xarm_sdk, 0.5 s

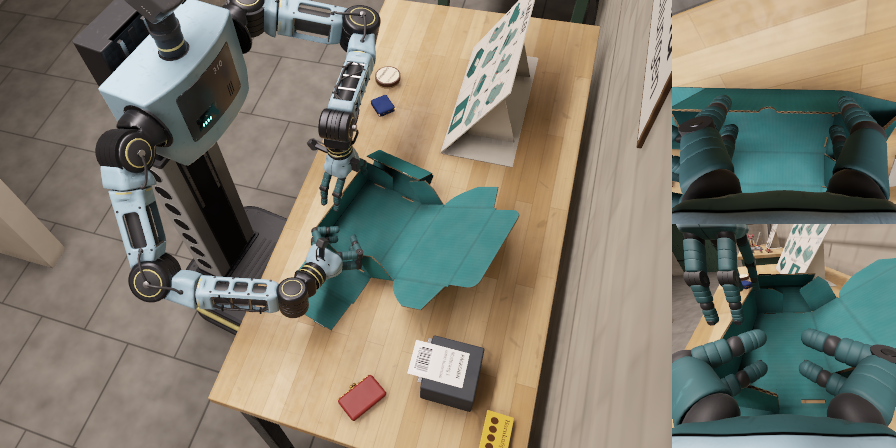R 485 -77 890, 7 97 -22, 100 -8 -2, 29, tips 19 -23 109, 19 23 109, -19 23 109, -19 -25 109. L 413 42 898, -1 -1 -100, 9 100 -1, 110, tips 19 64 131, 19 -63 131, -19 -63 131, -19 63 131. Base. Camera 931 -696 2119, -33 43 -84, 87 47 -10
right.set_servo_cartesian([484.7, -76.7, 890.3, -174.7, -77.5, 80.2])
right.set_gripper_position(223)
right.move_thumb(18.6, -22.7, 108.8)
right.move_index(18.6, 22.9, 109.2)
right.move_middle(-18.6, 23.0, 109.0)
right.move_ring(-18.6, -24.9, 109.1)
left.set_servo_cartesian([412.8, 42.4, 897.7, -179.2, -0.4, 175.0])
left.set_gripper_position(837)
left.move_thumb(18.6, 63.6, 131.1)
left.move_index(18.6, -62.7, 131.3)
left.move_middle(-18.6, -62.8, 131.3)
left.move_ring(-18.6, 62.7, 131.2)
base.move(0.0, 0.0, 0.0)

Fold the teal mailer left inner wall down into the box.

right.set_servo_cartesian([493.8, -82.1, 921.1, -165.1, -77.9, 68.6])
right.set_gripper_position(287)
right.move_thumb(18.6, -26.8, 111.3)
right.move_index(18.6, 25.9, 110.7)
right.move_middle(-18.6, 26.0, 110.5)
right.move_ring(-18.6, -31.6, 112.8)
left.set_servo_cartesian([417.3, 35.8, 814.3, -179.8, -0.3, 174.9])
left.set_gripper_position(850)
left.move_thumb(18.6, 65.7, 131.2)
left.move_index(18.6, -65.8, 131.3)
left.move_middle(-18.6, -65.7, 131.1)
left.move_ring(-18.6, 65.6, 131.0)
base.move(-0.1, 0.0, 0.0)
